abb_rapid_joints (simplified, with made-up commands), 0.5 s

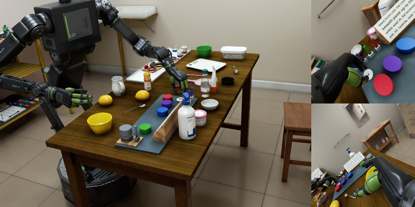R joints -35 52 -1 124 30 0 91, 379 -222 912, 41 88 -26, 90 -43 -1, 84, tips 15 -3 125, 24 95 127, 7 96 126, -10 40 66, -21 39 60. L joints 32 24 -33 84 18 -64 32, 592 193 804, 6 -4 -100, -100 -3 -5, 20, tips 15 -29 124, 23 -64 126, 6 -64 126, -10 -40 66, -21 -40 59. Torso joints 440. Base. Camera 1536 -994 1514, -61 65 -45, 75 65 -9
T_ROB_R: MoveAbsJ [-35.0,51.5,-1.1,123.7,30.2,-0.3,91.2], v10, fine, tool0;
T_ROB_R: g_MoveTo 83.5;
T_ROB_R: Set_thumb [14.9,-2.8,124.6];
T_ROB_R: Set_index [23.7,95.3,127.3];
T_ROB_R: Set_middle [6.8,96.3,125.9];
T_ROB_R: Set_ring [-10.0,40.1,65.9];
T_ROB_R: Set_little [-21.1,38.8,59.7];
T_ROB_L: MoveAbsJ [32.2,24.0,-33.1,83.7,17.9,-63.8,32.3], v10, fine, tool0;
T_ROB_L: g_MoveTo 20.0;
T_ROB_L: Set_thumb [14.8,-29.1,124.3];
T_ROB_L: Set_index [23.5,-64.2,125.6];
T_ROB_L: Set_middle [6.2,-64.0,125.5];
T_ROB_L: Set_ring [-9.6,-40.2,65.8];
T_ROB_L: Set_little [-20.9,-39.6,59.3];
Set_torso [439.7];
Set_base [0.0,0.0,0.0];

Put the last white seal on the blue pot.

T_ROB_R: Set_thumb [14.9,-2.9,124.6];
T_ROB_R: Set_index [24.2,99.7,125.5];
T_ROB_R: Set_middle [6.8,96.2,125.9];
T_ROB_R: Set_ring [-10.1,40.1,65.8];
T_ROB_R: Set_little [-20.8,38.7,59.7];
T_ROB_L: MoveAbsJ [27.4,14.6,-18.9,83.8,11.5,-66.6,19.7], v150, fine, tool0;
T_ROB_L: Set_thumb [14.8,-29.0,124.3];
T_ROB_L: Set_middle [6.2,-63.7,124.7];
T_ROB_L: Set_ring [-9.6,-40.3,65.3];
T_ROB_L: Set_little [-21.5,-39.6,58.7];
Set_base [-0.1,0.0,0.0];
